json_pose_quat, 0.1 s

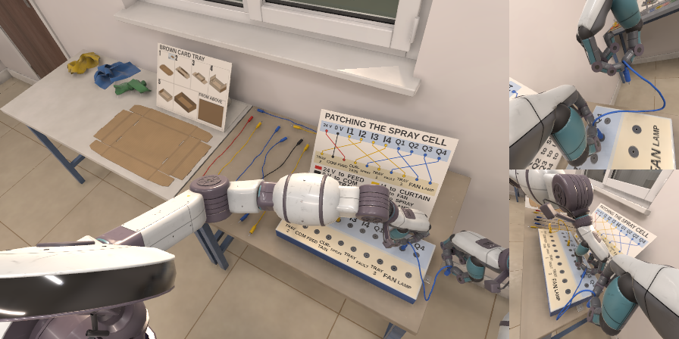R 673 -433 151, -14 11 -98, 71 70 -2, 0, tips 24 45 134, 28 65 136, 9 55 79. L 728 -313 83, -3 -5 -100, -71 71 -1, 0, tips 24 -47 131, 28 -64 133, 9 -56 79. Base. Camera 165 -299 1084, 46 43 -78, 54 -83 -14
{"right": {"position": [0.673, -0.433, 0.151], "rotation": [0.086, -0.386, -0.918, -0.024], "gripper": 0.000, "thumb": [0.024, 0.045, 0.134], "index": [0.028, 0.065, 0.136], "middle": [0.009, 0.055, 0.079]}, "left": {"position": [0.728, -0.313, 0.083], "rotation": [0.024, 0.382, -0.924, 0.018], "gripper": 0.000, "thumb": [0.024, -0.047, 0.131], "index": [0.028, -0.064, 0.133], "middle": [0.009, -0.056, 0.079]}, "base": [0.000, 0.000, 0.000]}

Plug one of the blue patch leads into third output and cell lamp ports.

{"right": {"position": [0.675, -0.434, 0.149], "rotation": [0.088, -0.386, -0.918, -0.025], "thumb": [0.025, 0.052, 0.131], "index": [0.029, 0.059, 0.132]}, "left": {"position": [0.728, -0.311, 0.064], "rotation": [0.024, 0.383, -0.923, 0.012], "thumb": [0.024, -0.051, 0.131], "index": [0.029, -0.059, 0.133], "middle": [0.009, -0.056, 0.078]}}
